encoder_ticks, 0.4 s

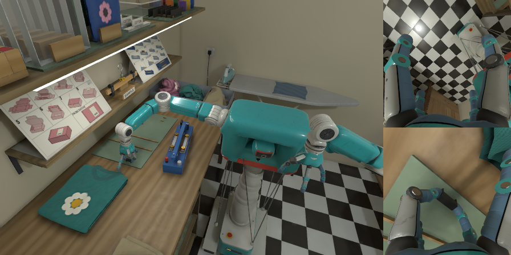R joints -27 94 16 81 -83 78 -103, 282 -705 855, 0 -1 -100, -7 -100 1, 27, tips 0 -20 122, 94 0 110, 0 21 122, -81 0 120. L joints 107 47 -53 94 -66 115 -11, 399 131 1164, 1 0 -100, 0 -100 0, 126, tips 0 73 123, 73 0 123, 0 -73 123, -73 0 123. Torso joints 382. Base. Camera 1075 -102 1773, -78 -23 -58, -31 95 4
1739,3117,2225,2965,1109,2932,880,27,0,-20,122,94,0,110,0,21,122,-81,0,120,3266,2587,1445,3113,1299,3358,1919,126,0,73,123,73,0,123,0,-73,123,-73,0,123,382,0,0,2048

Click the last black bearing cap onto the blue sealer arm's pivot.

1599,3090,2491,3153,1078,3050,1038,13,0,15,93,86,0,116,0,-25,74,-78,0,121,3266,2587,1445,3113,1299,3358,1918,126,0,73,123,73,0,123,0,-73,123,-73,0,123,382,0,0,2048
